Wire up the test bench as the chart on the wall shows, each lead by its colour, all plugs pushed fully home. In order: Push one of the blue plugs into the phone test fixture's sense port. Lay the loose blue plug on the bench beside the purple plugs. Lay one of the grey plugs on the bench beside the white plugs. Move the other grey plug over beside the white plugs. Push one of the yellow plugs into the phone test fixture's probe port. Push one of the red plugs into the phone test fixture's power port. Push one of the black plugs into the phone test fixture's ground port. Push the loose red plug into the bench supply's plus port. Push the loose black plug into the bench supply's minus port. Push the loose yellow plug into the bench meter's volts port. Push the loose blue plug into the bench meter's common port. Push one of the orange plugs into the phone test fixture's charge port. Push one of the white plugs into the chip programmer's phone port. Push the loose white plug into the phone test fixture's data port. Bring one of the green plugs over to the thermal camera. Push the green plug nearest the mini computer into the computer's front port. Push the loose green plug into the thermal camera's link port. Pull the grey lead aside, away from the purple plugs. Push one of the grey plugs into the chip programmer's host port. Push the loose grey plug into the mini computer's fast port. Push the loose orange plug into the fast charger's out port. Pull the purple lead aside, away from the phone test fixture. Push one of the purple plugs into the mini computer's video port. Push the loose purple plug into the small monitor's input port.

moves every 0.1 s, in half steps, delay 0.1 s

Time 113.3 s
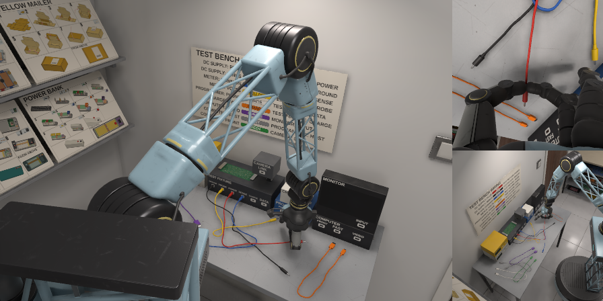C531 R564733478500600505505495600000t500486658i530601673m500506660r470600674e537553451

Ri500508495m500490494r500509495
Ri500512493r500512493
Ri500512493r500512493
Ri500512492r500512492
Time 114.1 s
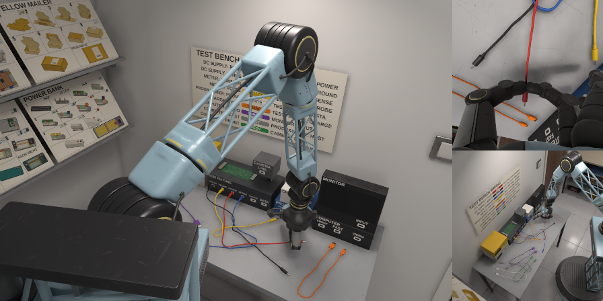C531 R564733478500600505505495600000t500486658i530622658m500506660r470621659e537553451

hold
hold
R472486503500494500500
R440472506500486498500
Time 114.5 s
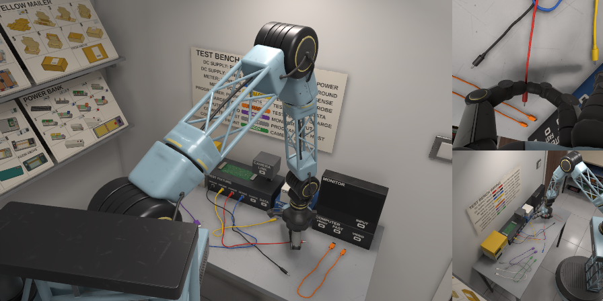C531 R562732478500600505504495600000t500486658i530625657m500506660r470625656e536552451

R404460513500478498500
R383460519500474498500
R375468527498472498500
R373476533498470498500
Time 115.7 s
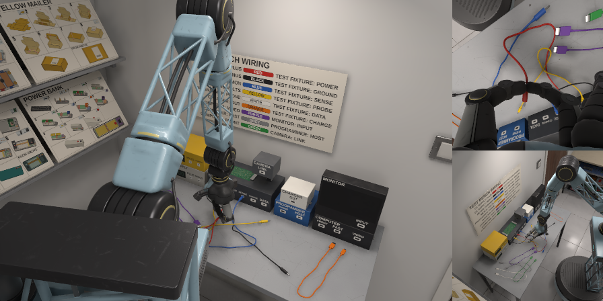C531 R493719498500600506447495585000t500486658i530625657m500506660r470625657e483537469

R413504604502468498500
R423506608502468498500e419530532
R429506610502470498500
R427506612504470498500
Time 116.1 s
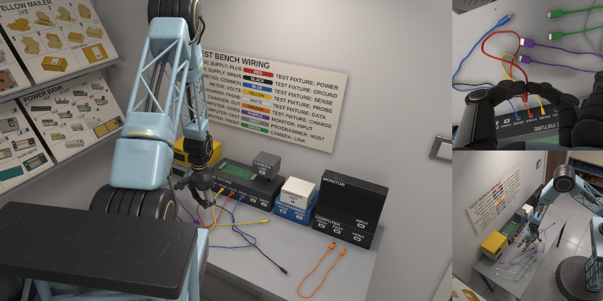C531 R474720521500600507428495569000t500486658i530625657m500506660r470625657e465542476

R427506612504468498500
R429508610504468500500
R431510608504470500500
R437518602504474500500
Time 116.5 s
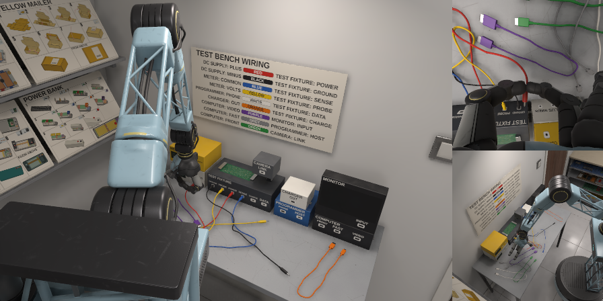C531 R459722544499600509414495551000t500486658i530625657m500506660r470625657e456551481

R454532585504480498500
R474546563502486500500
R493554540502492500500
R505554522
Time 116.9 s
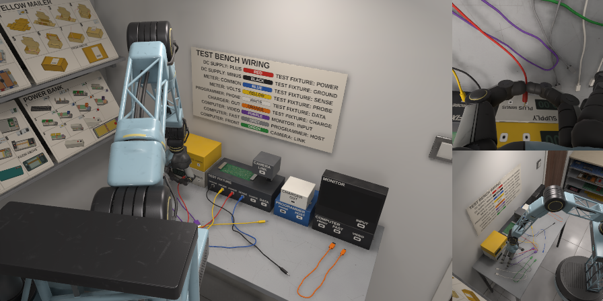C531 R452729558499600509409495542000t500486658i530625657m500506660r470625657e453564488

R508546512
R506534508
R504520504
hold
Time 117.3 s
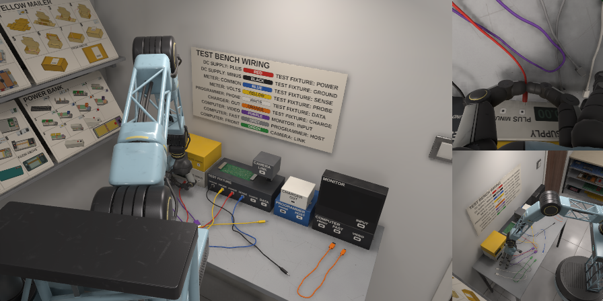C531 R453738560499600509409495541000t500486658i530625657m500506660r470625657e454571490

R502500500
hold
hold
hold
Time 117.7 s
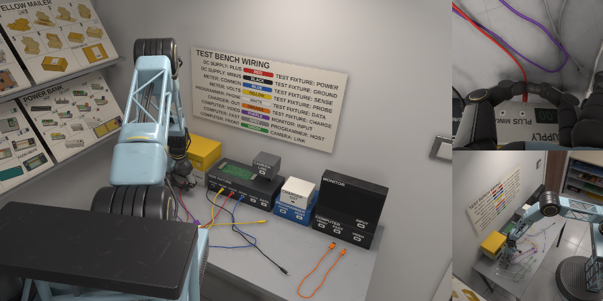C531 R453738560499600510409495541000t500486658i530625657m500506660r470625657e454571490

hold
R506498508i500501499r500502498
R514496516
R517496522e504510504
R517496522
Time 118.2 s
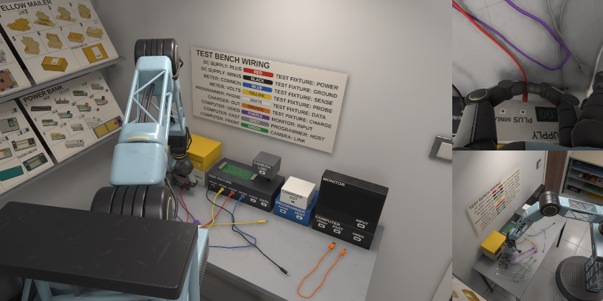C531 R456737563499600510409495541000t500486658i530626656m500506660r470625656e455572491

R510500516
R506502512
R502504506
R502504504
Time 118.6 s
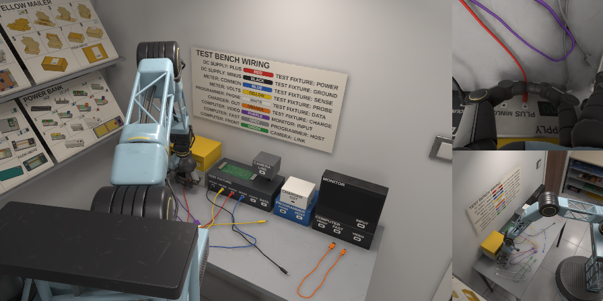C531 R457738566499600510409495541000t500486658i530626656m500506660r470625656e456574491

R502502504
R504500506
R504498508
R504498508
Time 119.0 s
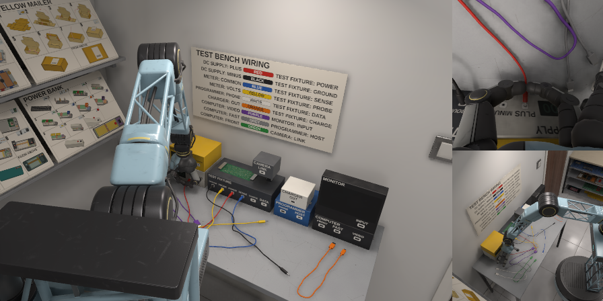C531 R457738566499600510409495541000t500486658i530626656m500506660r470625656e456575492

R504494508504500498500
R502490506506500498500
R500486506506500498500
R500484506506500496500
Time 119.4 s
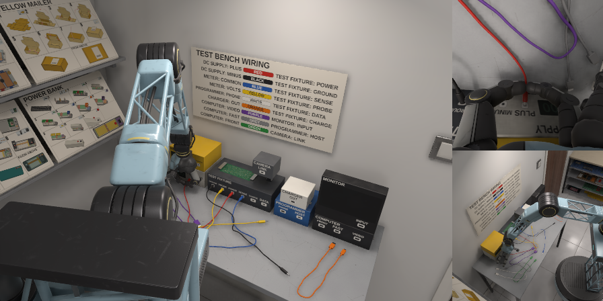C531 R457737567500599512409495541000t500486658i530626656m500506660r470625656e455574491

R502486508508502496500
R502488508510502496500
R504492506508500496500
hold
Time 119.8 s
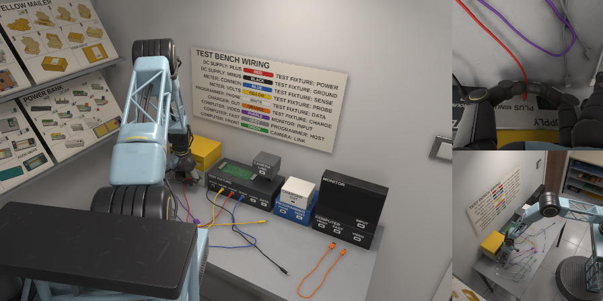C531 R457736568502599517409495542000t500486659i530626656m500506660r470625656e453571490

hold
Rt500504498m500494497
hold
hold
R502496508r500503497
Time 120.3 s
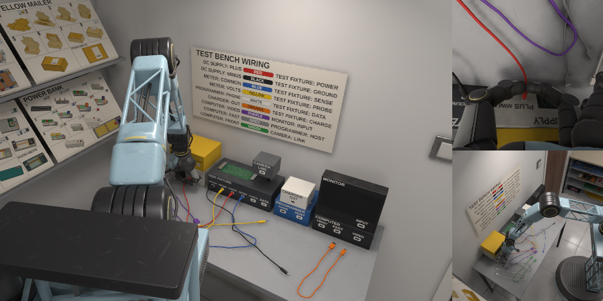C531 R457736568502598517409495541000t500485659i530626656m500506661r470625656e452571490

R504496510
R506496512
R508498512
R508496514
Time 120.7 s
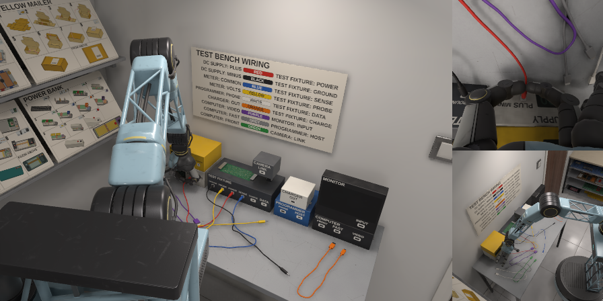C531 R457735569502598517409495541000t500485659i530626656m500506661r470627655e452572490

R510494516
hold
hold
hold
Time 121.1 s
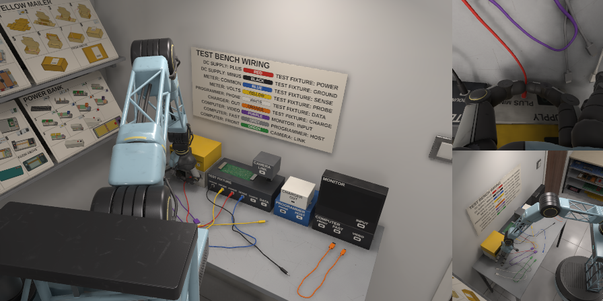C531 R458735569502598517409495541000t500485659i530626656m500506661r470627655e453572490

R502498502
R500500498
R500500496
hold
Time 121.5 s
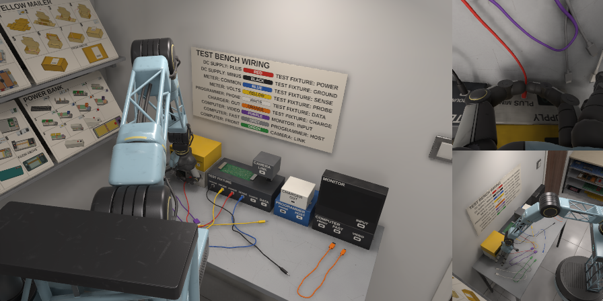C531 R458735569503598518409495541000t500485659i530626656m500506661r470627655e453572490

hold
R500500498
hold
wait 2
R498500498t500502498i500499501m500506499r500498502
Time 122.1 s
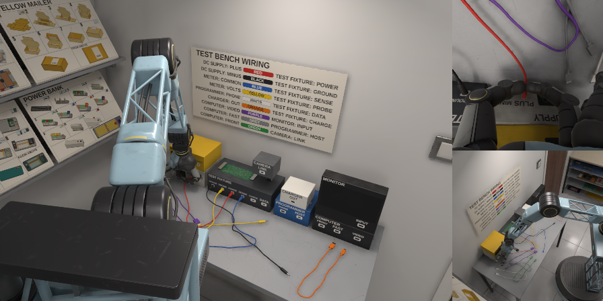C531 R458735569503598518409495541000t500485659i530626656m500506661r470627655e453572490

Rt500498498m500511499
Rt500494498m500516499
Rt500489499m500513500
Rt500492500m500507500
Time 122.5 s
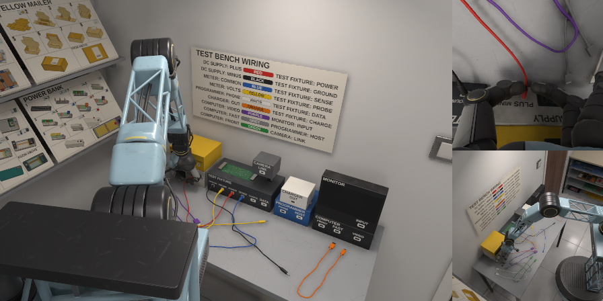C531 R458735569503598518409495541016t500481657i530625656m500520660r470625657e452572490

Rm500502500
hold
R500500498m500499500
hold
hold
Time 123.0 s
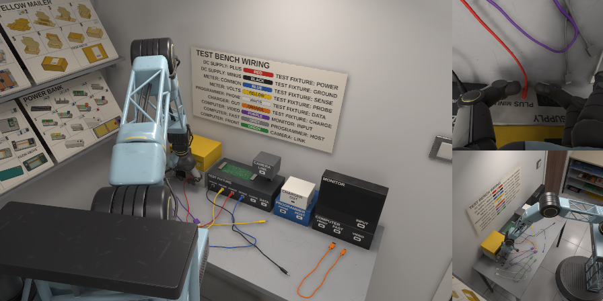C531 R458735569503598518409495541023t500476658i530625657m500522660r470625657e452572490

R498500498
Rt500501500
R498496496
R498490496
R500470496
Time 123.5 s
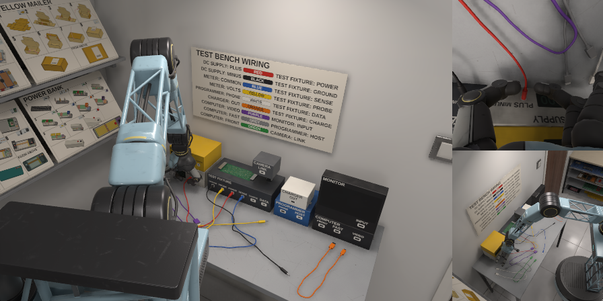C531 R457735568503598518409495541022t500476658i530625657m500521660r470625657e452571490

R502444496500502500500
R517428478500512500500
R542434443498528502500
R566456414496542504500
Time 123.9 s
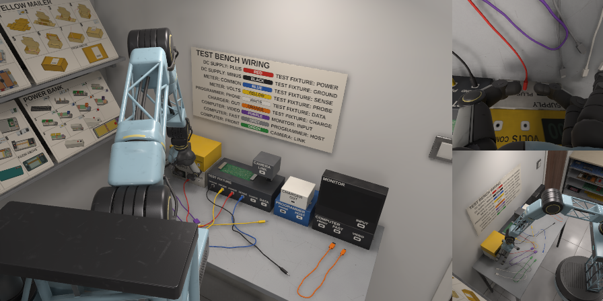C531 R461722563504598518413495549022t500477657i530625657m500521660r470625657e452559485

R583480398494550504500
R587496392494552504500
R585502390496554504500
R587500390496554504500
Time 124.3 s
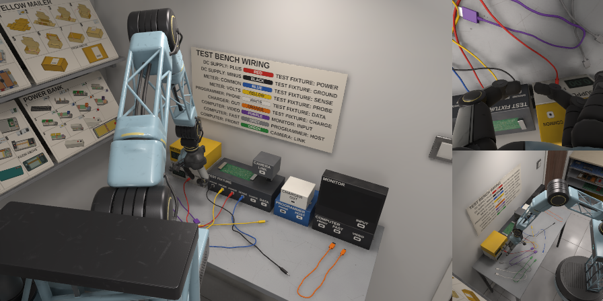C531 R478720542507599513437494577022t500477657i530625657m500521660r470625657e459549480

R587500390496554504500
R587500390496554504500
R587502390496554504500e553478481
R587500390496554504500e563480480
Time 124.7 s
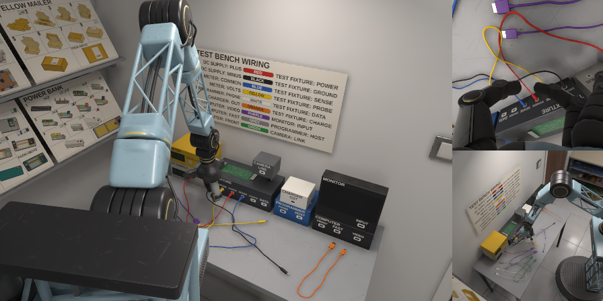C531 R493720522508599509466494594022t500477657i530625657m500521660r470625657e470543476

R587502390498554504500e575482476
R587500390498552506500e587482470
R587500388498552506500
R583500392500552506500
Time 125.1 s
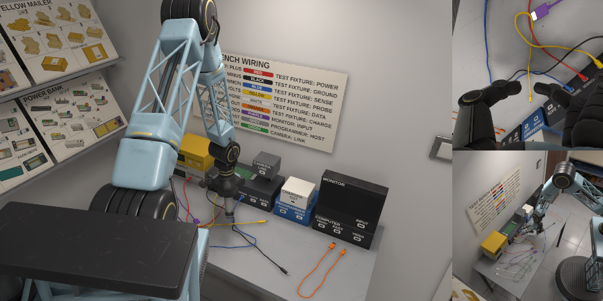C531 R514720497507600505509495599022t500477657i530625657m500521660r470625657e488539469

R579500398500550504500
R577500402500548504500
R573502406500546504500
R573502406502544504500
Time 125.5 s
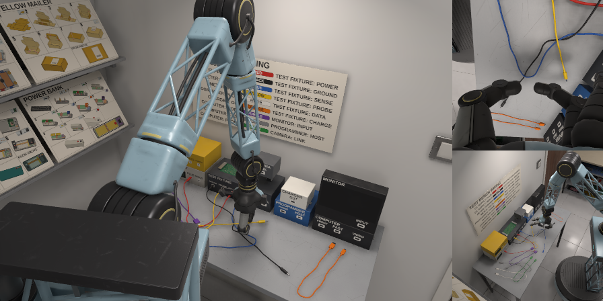C531 R529720477506600503543495590022t500477657i530625657m500521660r470625657e509537459

R572500408502544504500
R570498408502542504500
R566506420502540502500
R564522442502534502500
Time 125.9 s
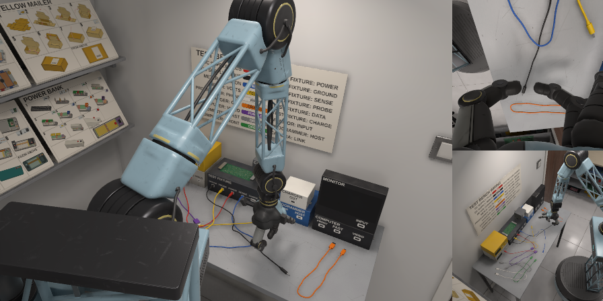C531 R542720461504600503565495576022t500477657i530625657m500521660r470625657e528536444

R551534469500524502500
R532536497500512500500
R514526510
R504514508500500500500
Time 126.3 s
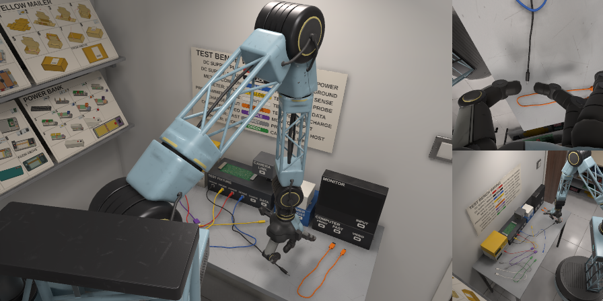C531 R551726456504600503576495565022t500477657i530625657m500521660r470625657e537542442

hold
hold
hold
hold
hold
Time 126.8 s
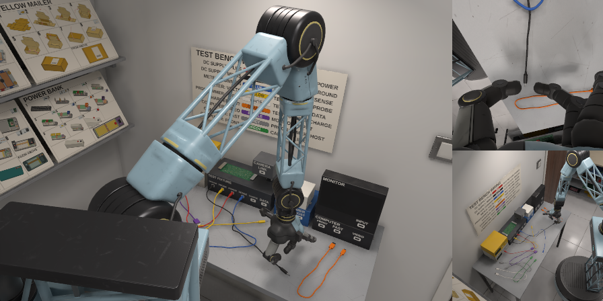C531 R551727456504600503576495565022t500477657i530625657m500521660r470625657e537543443

hold
R498524502
R498550504
R498568504
R498564506
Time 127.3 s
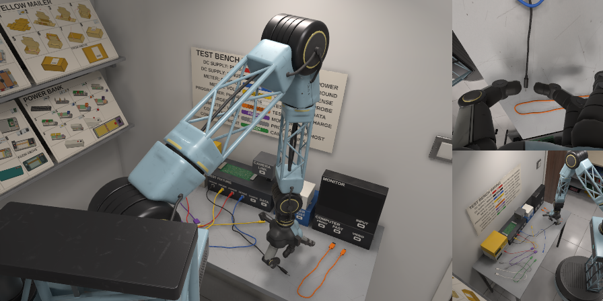C531 R551737457503600503576496565022t500477657i530625657m500521660r470625657e542551444

R496548502e540548493
R498530502e528530491
R502516500
R500510500
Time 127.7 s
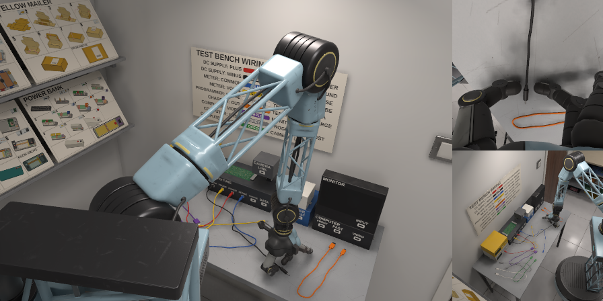C531 R551743457504600503576495565021t500477657i530625657m500521660r470625657e547558444

R500508500t500499501
Rt500499502
hold
Rt500498503
hold
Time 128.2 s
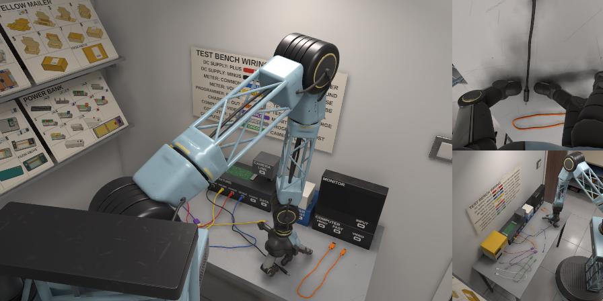C531 R550743457503600503576496565021t500477656i530625657m500521660r470625657e547558444

Rt500498504
hold
Rt500497504
Rt500497504
hold
Rt500499503m500499500
R502504500t500503501m500495500
R502502502
R502502502t500504501m500495500
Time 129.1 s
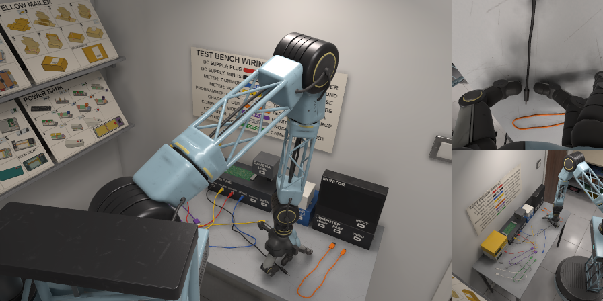C531 R551743457503600503576496565016t500479657i530625657m500518660r470625657e547558444

Rm500495500
Rt500503501
Rt500503500m500495500
Rt500503500m500495500
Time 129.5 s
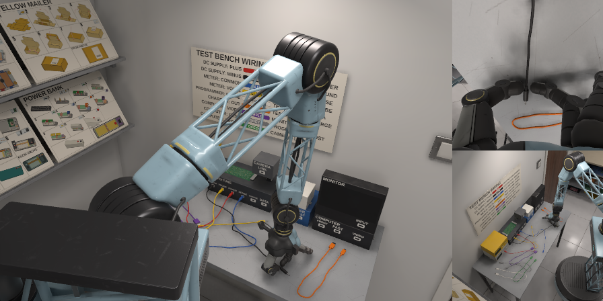C531 R551743457503600503576495565009t500482657i530625657m500514660r470625657e547558444

Rt500504500m500495500
Rm500495500
Rt500503501
Rt500499501m500499500
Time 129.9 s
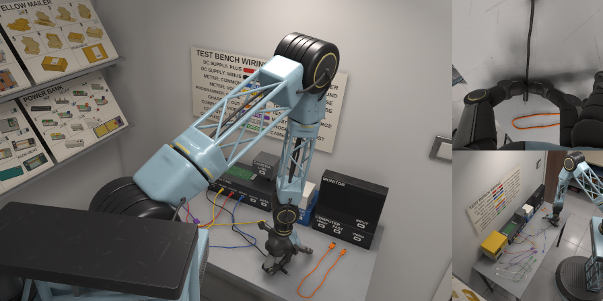C531 R551743457504600503576495565000t500485657i530625657m500509660r470625657e547558444

Rt500501500i500498502m500496498r500499501
Rt500502499i500494505m500494497r500496504
R500500500i500493506r500494506
R500494500i500492506r500493506
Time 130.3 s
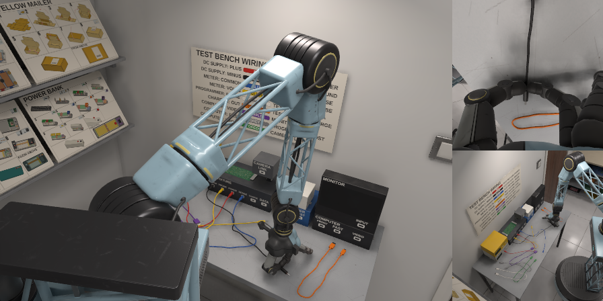C531 R551743457504600503576495565000t500485657i530621660m500508660r470623659e547558444

R500486500t500503499i500492506
R500474498i500492505r500496503
R500468500i500493505r500497502
R500466500i500493504m500497498
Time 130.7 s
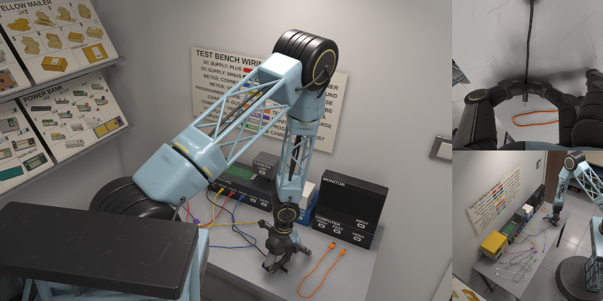C531 R551739457504600503576495565000t500486657i530612666m500506660r470615666e545553443

R500470500i500495503
R500474500i500497502
R498480500
hold
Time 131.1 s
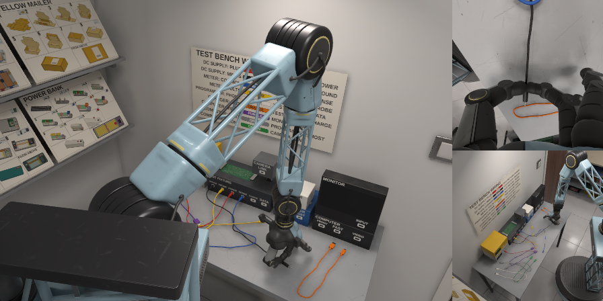C531 R551733457504600504576495565000t500486657i530607670m500507660r470610669e541548443

R500496500
hold
hold
Rt500504498m500494497
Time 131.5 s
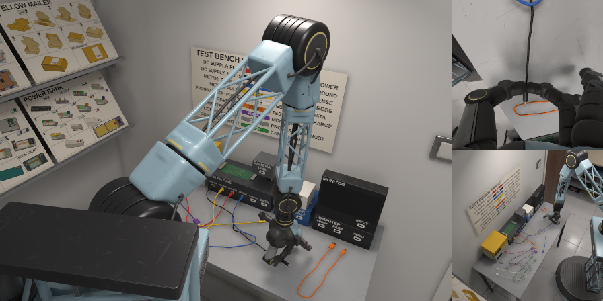C531 R551732457504600503576495565000t500486657i530606670m500507660r470610669e540548443

Rt500506497i500497502m500491495r500503498
Ri500493504r500501499
Ri500492504r500499500
Ri500493504r500498501
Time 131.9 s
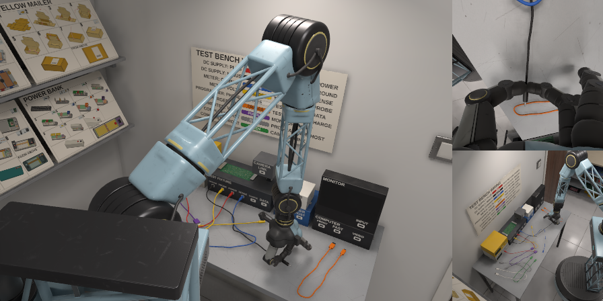C531 R551732457504600503576495565000t500486658i530601673m500507660r470610669e540548443

Ri500495503r500495503
Ri500508496r500508494
Ri500512493r500511492
Ri500512493
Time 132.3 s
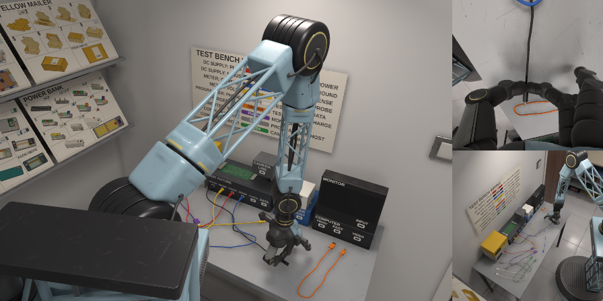C531 R551732457504600503576495565000t500486658i530604672m500507660r470614666e540548443

Ri500512492r500511491
Ri500512492r500509492
Ri500511491
Ri500510491
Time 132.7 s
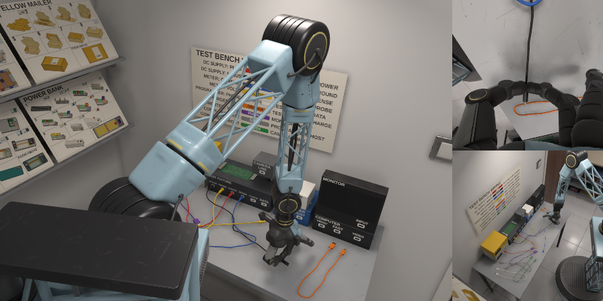C531 R551732457504600503576495565000t500486658i530620661m500507660r470626656e540548443

Ri500504496
hold
hold
R508496516500484498500
R513492534500466498500
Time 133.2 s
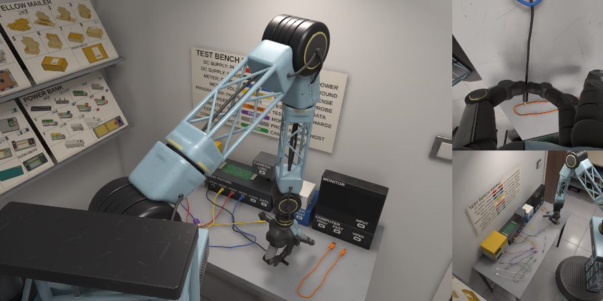C531 R551732458504600504573495568000t500486658i530619662m500507660r470626655e540548444

R519488553500448498500
R520486563500440500500
R512480566500434498500
R494474568500434498500
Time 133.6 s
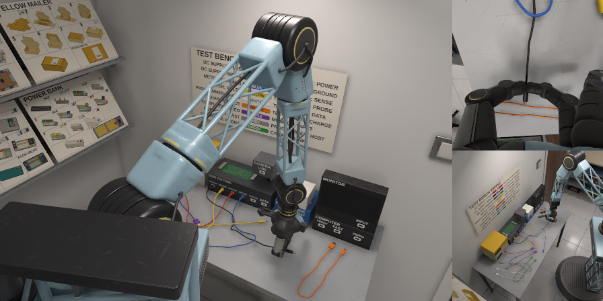C531 R555729472503600505534494594000t500486658i530619662m500507660r470626655e533547450

R470464567500434498500
R454456567500434498500
R440452568502434498500
R430452568502434498500
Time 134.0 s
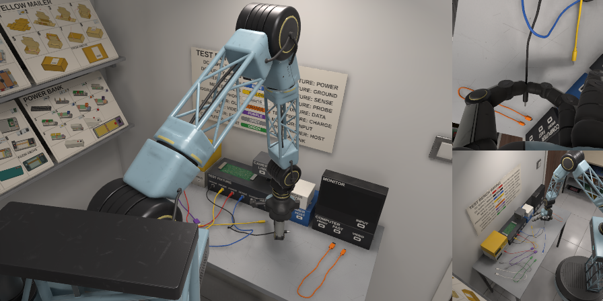C531 R546721484501600507493493600000t500486658i530619662m500507660r470626655e523541453

R416454572500436498500
R404458577500440498500
R392466579502448498500
R386474577502456500500e419484530
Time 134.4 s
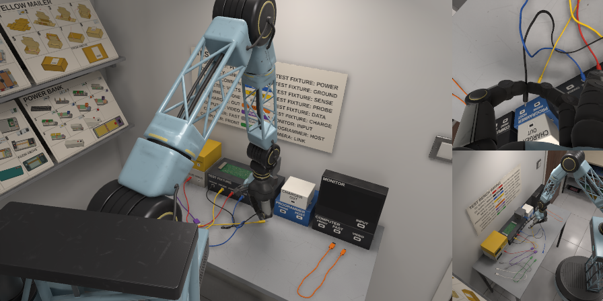C531 R527713499500600508452493588000t500486658i530619662m500507660r470626655e509535457

R384478575502462500500
R382480575502462500500
R384486577502464498500
R388496579502464498500
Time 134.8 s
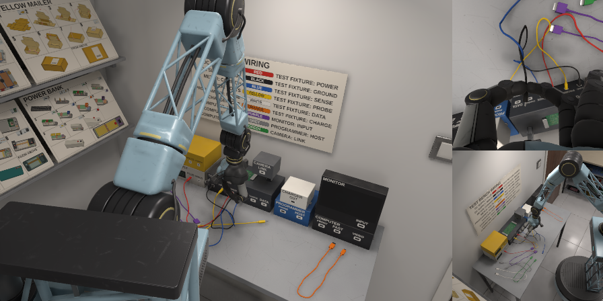C531 R504709514498600509430492571000t500486658i530619662m500507660r470626655e492533463

R390512585502468500500
R396526587504474500500
R402536587504478500500
R404542589504478500500
